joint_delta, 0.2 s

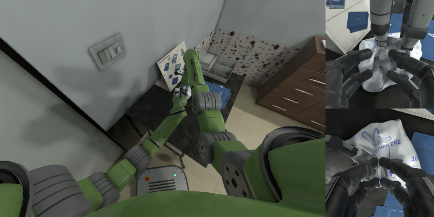R joints 4 36 48 17 43 -124 67, 658 -238 823, 0 0 -100, 89 -46 0, 0, tips 18 -8 149, 18 6 147, -18 7 148, -18 -8 149. L joints -45 3 43 50 -26 -48 146, 622 -202 802, 85 -28 -44, -31 -95 0, 22, tips 18 19 147, 18 -19 146, -18 -19 147, -18 19 146. Torso joints 591. Base. Head -7 56. Camera 105 -10 1425, 55 -7 -83, -12 -99 0

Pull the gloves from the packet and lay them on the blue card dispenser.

R500499501500500500500500t500531482i500464475m500462474r500540472 L498508495496490491517501t500500500i500500500m500500500r500500500 E501500
